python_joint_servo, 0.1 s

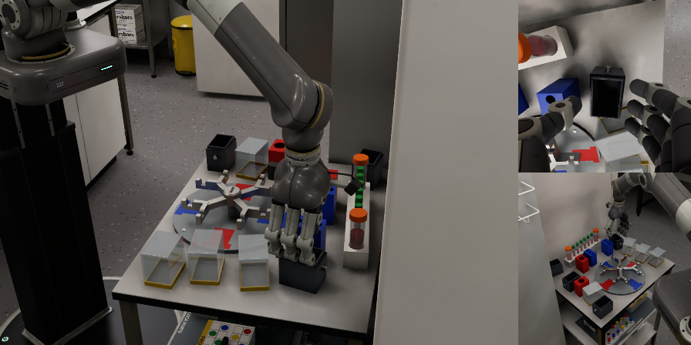R joints -8 65 -13 60 -1 68 50, 768 45 941, -2 6 -100, 25 -97 -7, 62, tips 0 -44 176, 30 41 178, 0 41 178, -30 41 178. Torso joints 886. Base. Camera 1343 -735 1637, -57 65 -50, 76 65 -2
arm.servo_j([-0.148, 1.133, -0.218, 1.041, -0.019, 1.195, 0.876])
arm.gripper.move(0.062)
arm.move_thumb(0.000, -0.044, 0.176)
arm.move_index(0.030, 0.041, 0.178)
arm.move_middle(0.000, 0.041, 0.178)
arm.move_ring(-0.030, 0.041, 0.178)
torso.move(0.886)
base.move(0.000, 0.000, 0.000)

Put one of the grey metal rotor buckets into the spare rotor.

arm.servo_j([-0.145, 1.147, -0.217, 1.035, -0.014, 1.185, 0.878])
arm.gripper.move(0.063)
